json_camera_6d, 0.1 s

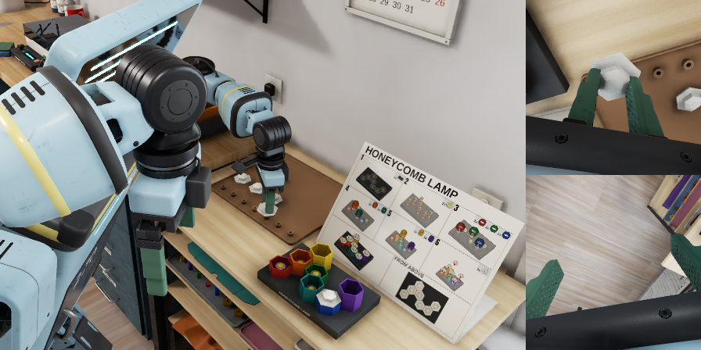R -107 88 631, -4 83 56, 15 -54 83, 110. L 13 74 1353, -4 83 56, -21 -55 81, 27. Base. Camera 927, 4 -83 -55
{"right": {"position": [-0.107, 0.088, 0.631], "rotation": [-0.988, -0.114, 0.101, 0.148, -0.545, 0.825], "gripper": 0.110}, "left": {"position": [0.013, 0.074, 1.353], "rotation": [-0.977, 0.086, -0.196, -0.211, -0.552, 0.807], "gripper": 0.027}, "base": [0.000, 0.000, 0.000]}

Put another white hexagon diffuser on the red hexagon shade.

{"right": {"position": [-0.107, 0.088, 0.631], "rotation": [-0.988, -0.115, 0.101, 0.148, -0.545, 0.825], "gripper": 0.110}, "left": {"position": [0.014, 0.093, 1.322], "rotation": [-0.929, 0.173, -0.328, -0.369, -0.523, 0.768], "gripper": 0.021}, "base": [0.000, 0.000, 0.000]}
